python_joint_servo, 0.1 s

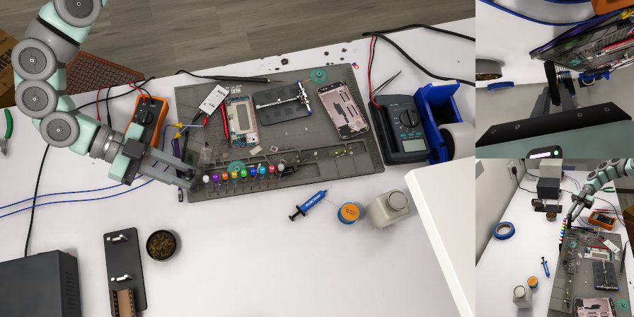R joints 100 9 -23 5 17 -33 60, 573 -120 86, 47 80 -37, -86 51 0, 21. Torso joints 372. Base. Camera 869 -82 864, -37 8 -93, 23 97 0
arm.servo_j([1.741, 0.162, -0.408, 0.096, 0.291, -0.584, 1.050])
arm.gripper.move(0.021)
torso.move(0.372)
base.move(0.000, 0.000, 0.000)

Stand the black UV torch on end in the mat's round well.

arm.servo_j([1.694, 0.184, -0.383, 0.068, 0.367, -0.554, 1.020])
arm.gripper.move(0.000)
